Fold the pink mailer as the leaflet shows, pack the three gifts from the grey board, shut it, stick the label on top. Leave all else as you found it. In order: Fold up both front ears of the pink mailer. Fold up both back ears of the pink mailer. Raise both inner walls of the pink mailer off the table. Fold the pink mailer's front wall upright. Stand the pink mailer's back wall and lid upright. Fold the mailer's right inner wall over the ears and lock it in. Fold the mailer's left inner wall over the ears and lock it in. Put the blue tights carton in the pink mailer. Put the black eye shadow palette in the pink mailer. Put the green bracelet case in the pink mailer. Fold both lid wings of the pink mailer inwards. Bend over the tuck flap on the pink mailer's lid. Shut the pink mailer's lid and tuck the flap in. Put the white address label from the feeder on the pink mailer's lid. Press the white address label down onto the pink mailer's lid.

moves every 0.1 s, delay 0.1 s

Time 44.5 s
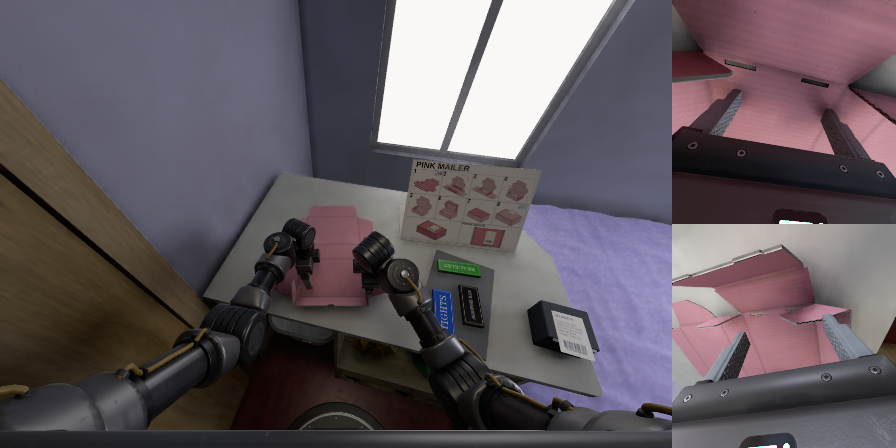C548 R523671347507596527500527404091e560639271 L477693364508600500501500600099e449626293 E500549

R483512479e511503494
R482515481500500500500e508502495
R478526487
R475536496
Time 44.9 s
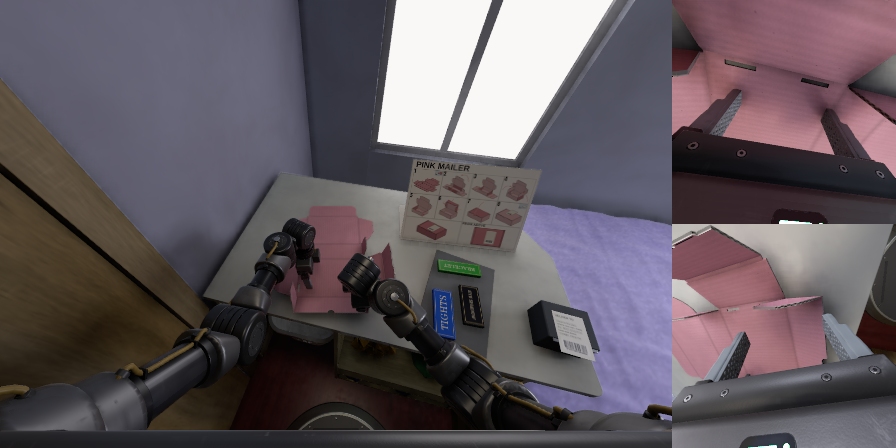C548 R517675336511595529501529404091e565640268 L478693364508600500501500600099e449626293 E500549

R481530510
R491514523498500501500
R498497529499500501500
R500490530
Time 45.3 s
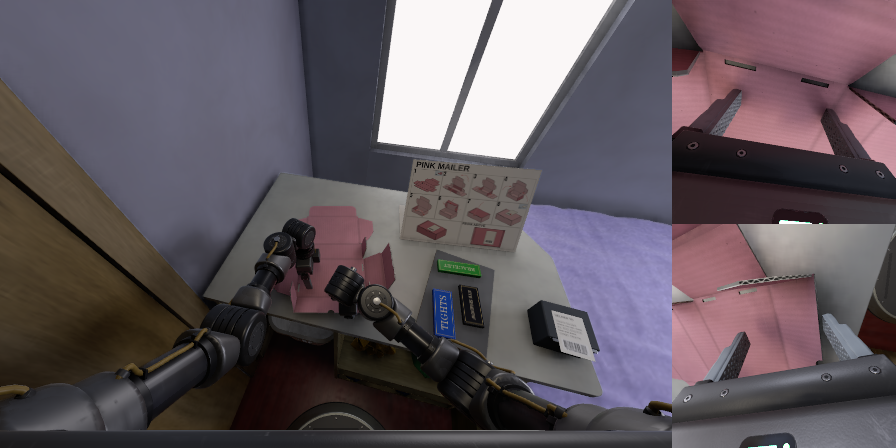C548 R510685338511595528500529404092e562639272 L478693364508600500501500600099e449626293 E500549

R500496533495500500500
R501509532488501500500
R500518524483502500500
R500520515483502501500
